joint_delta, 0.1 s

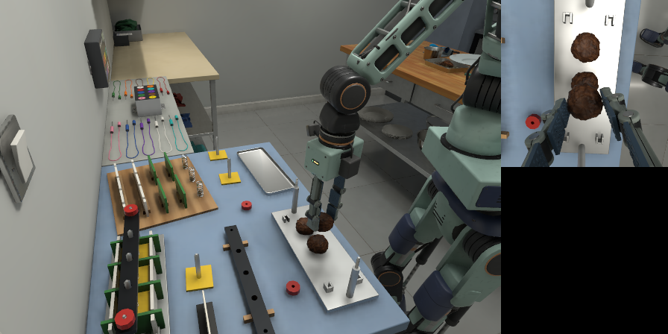R joints -49 29 -25 113 16 42 66, 422 202 114, 1 -2 -100, -78 -62 1, 45. Torso joints 439. Base. Camera 556 768 586, 3 -85 -53, -100 -4 1

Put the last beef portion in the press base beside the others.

R464532517497524467553497
